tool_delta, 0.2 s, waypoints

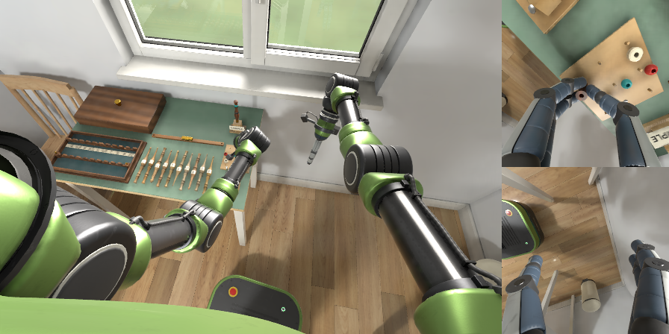R 244 747 532, 1 100 9, 43 -9 90, 126, tips 0 -75 146, 12 74 147, -12 74 147. L -26 883 540, 0 100 0, -61 0 79, 0, tips 0 9 146, 12 -7 147, -12 -9 147. Camera 913, 0 86 50, 100 0 0

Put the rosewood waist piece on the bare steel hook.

R500500500 L503499481t500497498i500501499m500503498
